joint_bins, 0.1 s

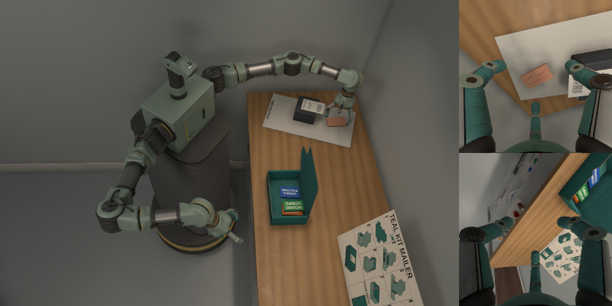R joints 125 67 -118 113 -95 71 157, 494 -296 1062, 33 33 -88, 62 62 47, 81, tips 0 -49 146, 42 24 147, -42 24 147. L joints 97 51 -97 47 131 -112 68, 569 533 986, 0 -1 -100, -81 -59 1, 106, tips 0 61 146, 53 -31 147, -53 -30 147. Torso joints 364. Base. Camera 790 -745 2356, -32 47 -82, 82 57 0

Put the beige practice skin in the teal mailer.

128 128 128 128 128 128 128 147 128 128 128 128 128 128 128 128 128 125 128 130 120 126 129 119 191 128 128 128 128 128 128 128 128 128 128 128 128 128
